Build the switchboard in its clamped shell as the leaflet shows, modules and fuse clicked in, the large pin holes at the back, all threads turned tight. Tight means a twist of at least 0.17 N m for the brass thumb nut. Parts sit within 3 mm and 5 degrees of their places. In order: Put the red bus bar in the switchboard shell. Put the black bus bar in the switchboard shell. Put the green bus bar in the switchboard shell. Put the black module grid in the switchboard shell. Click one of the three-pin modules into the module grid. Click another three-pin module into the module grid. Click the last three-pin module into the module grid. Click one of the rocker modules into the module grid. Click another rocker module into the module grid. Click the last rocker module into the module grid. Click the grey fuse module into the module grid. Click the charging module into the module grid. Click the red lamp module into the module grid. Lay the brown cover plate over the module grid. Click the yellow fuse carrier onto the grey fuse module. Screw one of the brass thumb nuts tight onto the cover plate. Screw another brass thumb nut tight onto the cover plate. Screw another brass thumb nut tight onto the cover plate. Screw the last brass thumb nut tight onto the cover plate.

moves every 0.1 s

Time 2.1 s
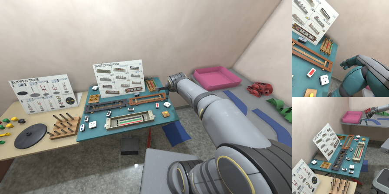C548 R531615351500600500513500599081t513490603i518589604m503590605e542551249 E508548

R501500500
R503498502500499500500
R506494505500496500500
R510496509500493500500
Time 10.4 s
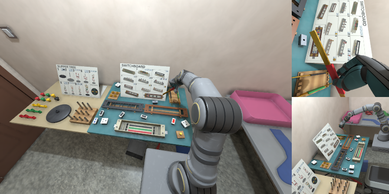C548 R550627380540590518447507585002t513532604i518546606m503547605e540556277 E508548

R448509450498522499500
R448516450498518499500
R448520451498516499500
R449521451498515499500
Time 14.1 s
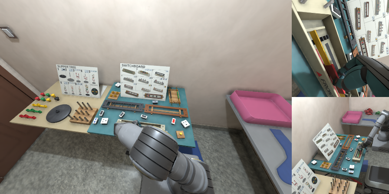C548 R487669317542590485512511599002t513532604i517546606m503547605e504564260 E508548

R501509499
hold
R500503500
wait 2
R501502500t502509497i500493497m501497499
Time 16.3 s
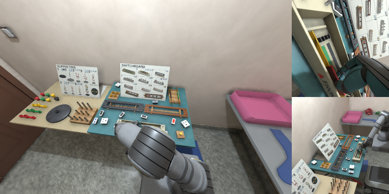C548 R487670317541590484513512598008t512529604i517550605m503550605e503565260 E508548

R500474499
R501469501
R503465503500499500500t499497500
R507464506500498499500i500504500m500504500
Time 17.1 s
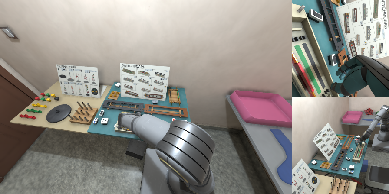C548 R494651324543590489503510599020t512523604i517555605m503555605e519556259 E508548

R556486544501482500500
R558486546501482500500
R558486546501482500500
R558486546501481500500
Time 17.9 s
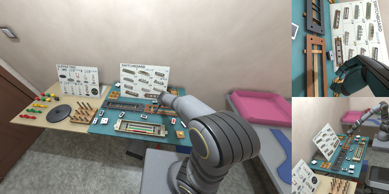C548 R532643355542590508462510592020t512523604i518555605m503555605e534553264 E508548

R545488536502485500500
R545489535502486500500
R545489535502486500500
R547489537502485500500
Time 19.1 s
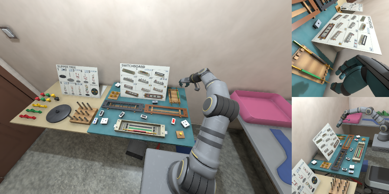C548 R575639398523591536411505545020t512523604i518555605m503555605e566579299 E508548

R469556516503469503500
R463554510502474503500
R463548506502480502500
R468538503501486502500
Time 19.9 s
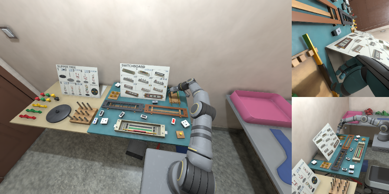C548 R557664403503590543400500507020t512523604i518555605m503555605e565602310 E508548

hold
hold
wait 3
R500499499
hold
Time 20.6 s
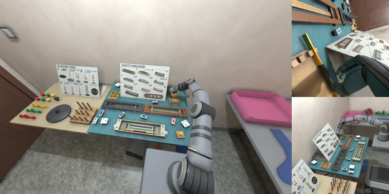C548 R556665403503590543400500507020t512523604i518555605m503555605e565602310 E508548

hold
hold
R500507500t501501500i500499500
R499514500501500499500m500499500
R499517500
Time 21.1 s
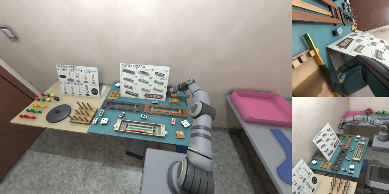C548 R556666403503590544400500507019t513524604i518555605m503555605e565603310 E508548

R500515499t500503500i500497500m500498500
R500509499t500505500i500495500m500495500
Ri500495500
R500501500t500505500i500494500m500495500
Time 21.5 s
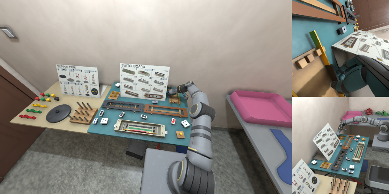C548 R556670403504590544400500507011t513528604i518551606m503551605e566604310 E508548

Rt500504500i500494500m500495500
Rt500504500i500494500m500495500
Rt500505500i500494500m500495500
Rt500501500i500498499m500499500
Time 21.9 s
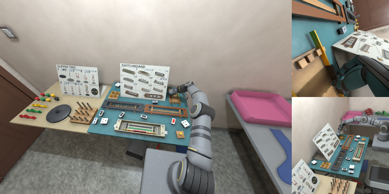C548 R556670403504590544400500507004t513530605i518546606m503546606e566604310 E508548

Rt500506498i499495498m500499499
Rt501511496i499493497m501498498
R501498500t501514495i499491497m501496498
R503487499i499491496
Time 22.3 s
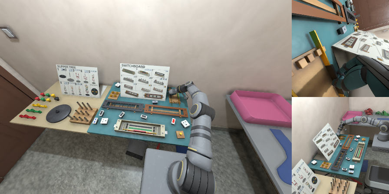C548 R556671403504590544400500507002t513531605i518545606m504546605e566604310 E508548

R506475496i499490496m500495498e499482496
R509466491
R511464484
R513467473
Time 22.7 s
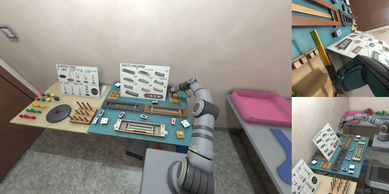C548 R559661401504590544400501507002t513531605i518545606m503546605e566596308 E508548

R516472461500501499500
R519475447499502498500
R522477437499502498500
R520478430499501498500
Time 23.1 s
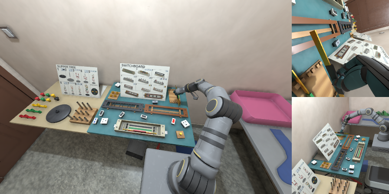C548 R565652385506589544400502509002t513531605i518545606m503546605e570577295 E508548

R517479426499498497500
R504481426499492497500
R490484428498486497500
R468490438498477498500
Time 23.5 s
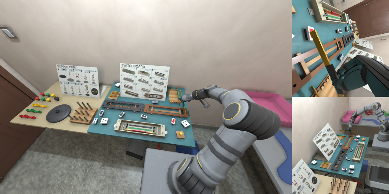C548 R567645361506589545400506503002t513531605i518545606m503546605e567562278 E508548

R451497449499469498500
R438502461499464498500
R432505469500461499500
R429506473500460499500
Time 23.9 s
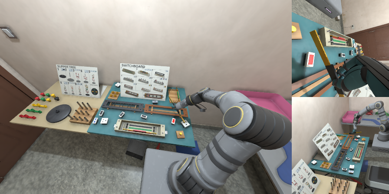C548 R549645345492589544406509466002t513531605i518545606m503546605e560557273 E508548

R427506475500460499500
R428506475500461499500
R428506475500461499500
R428506475501461499500
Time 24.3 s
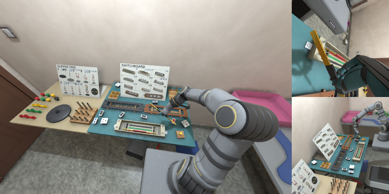C548 R523647336474589537432510427002t513531605i518545606m503546605e556557276 E508548

R429506476501462500500
R431506477501463500500
R437507479501466500500
R449514483501473500500
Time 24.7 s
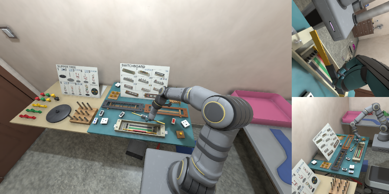C548 R499650328462589523470511405002t513531605i518545606m503546605e552561284 E508548

R464522487501481500500
R480527493500489500500
R491528497e501517521
R497526499500498500500e507517518
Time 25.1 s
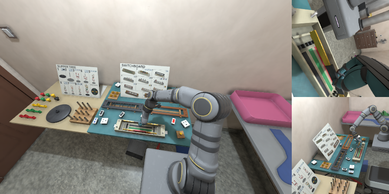C548 R490658324458589516487512402002t513531605i518545606m503546605e549566293 E508548

R500522499e511516515
R500514500
hold
hold
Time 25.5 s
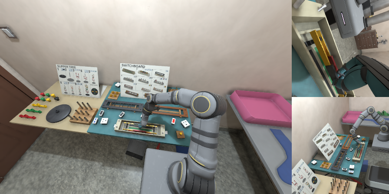C548 R489664324458589516488512401002t513531605i518545606m503546605e551571297 E508548

hold
hold
R502505500499500502500
R503511500e508510508
R503514500499500502500e509513510
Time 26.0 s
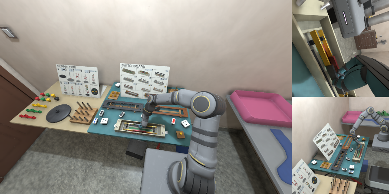C548 R489666324457589515487511401002t513531605i518545606m503546605e552572298 E508548

R502512501e508512509
R502510502e507511508
R501509501e505510507
R501506501
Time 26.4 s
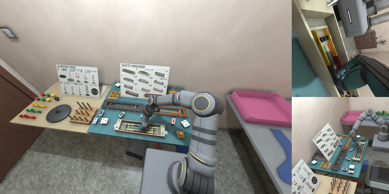C548 R490670324456589515488511401002t512531605i518545606m503546605e555576301 E508548

R501503501500500500500
hold
Rt503513495i499492497
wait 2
Rt502506498i500496498m500498499
Rt500499500i501500500m500499500
Ri500501500m500501500
Rt500498500i500502500m500502500
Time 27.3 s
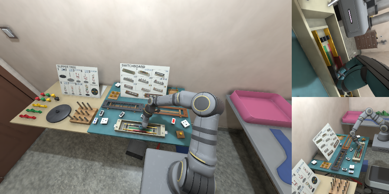C548 R490670324456589516487511401003t511530605i518546606m503546606e555577301 E508548

Rt500498500i500502500m500503500
Rt501496500i500503500m500503500
Rt501496500i500503500m500503500
Rt501495500
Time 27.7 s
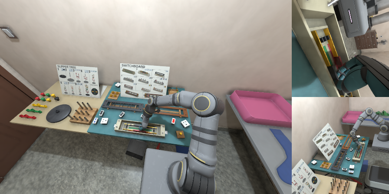C548 R490670324456589516487511401007t511530604i518549606m503550605e555576301 E508548

Rt501495500
Rt501495500
Rt501494500
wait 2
Rt501494501
R501496503
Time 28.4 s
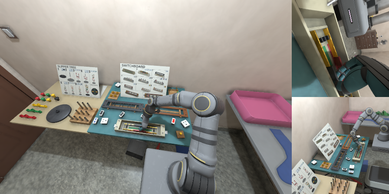C548 R490671324456589516487511401010t512528604i518549606m503550605e556576301 E508548

R501487502t501493501e506499497
R501477502e509495494
R501470501e507491490
R502466501499500500500
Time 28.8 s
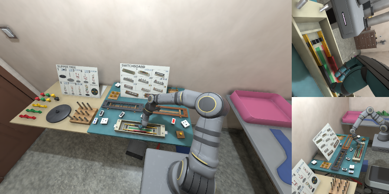C548 R490663324456589515487511401015t513522605i518549606m503550605e558575299 E508548

R505464504499502500500t500502500i500502500
R514469512499507501500t500501500i500506500m500505500
R526481523499513501500
R538492535499520502500
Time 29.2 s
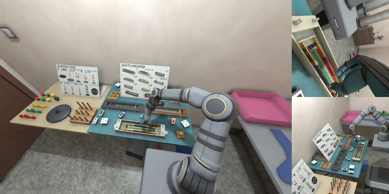C548 R495654329458589519478510403019t513523605i518554606m503554605e560570294 E508548

R547499544499525502500
R553502549499528502500
R556504551500529502500
R556504551500530502500
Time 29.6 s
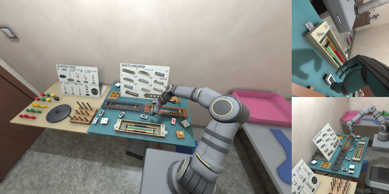C548 R513654346463588531448508415020t513523605i518555606m503555605e567572292 E508548

R556504552500530502500
R556503552500530502500
R557503552501530502500
R556503552501530502500
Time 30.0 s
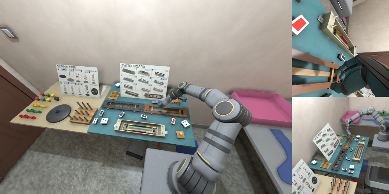C548 R532656364474587542421506439020t513523605i518555606m503555605e574578293 E508548

R556504552501530502500
R556505552501530502500
R556505551502529503500
R556505551503529503500
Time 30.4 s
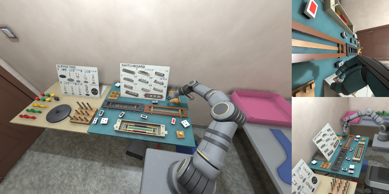C548 R551657382487586549405504469020t513523605i518555606m503555605e577586297 E508548

R556506550504529503500
R552508547504527503500
R546509541504524503500
R536512532504518502500
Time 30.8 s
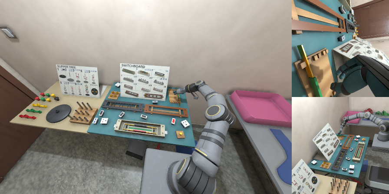C548 R569660398500584554400500499020t513523605i518555606m503555605e578597301 E508548

R522516520503512501500
R511516510
hold
hold
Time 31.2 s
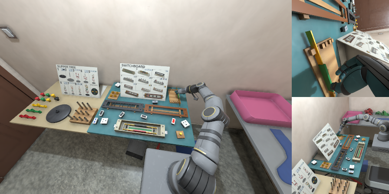C548 R573665402504583556400500507020t513523605i518555606m503555605e578604304 E508548

R499501500
hold
hold
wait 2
R501507500t500501500i500499500m500499500
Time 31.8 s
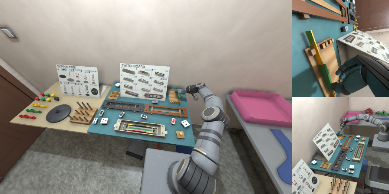C548 R573665402504583556400500507020t513523605i518555606m503555605e578604304 E508548

R502514500
R502517500
R501514500t500504500i500496500m500497500
R500509500t500506500i500494500m500495500
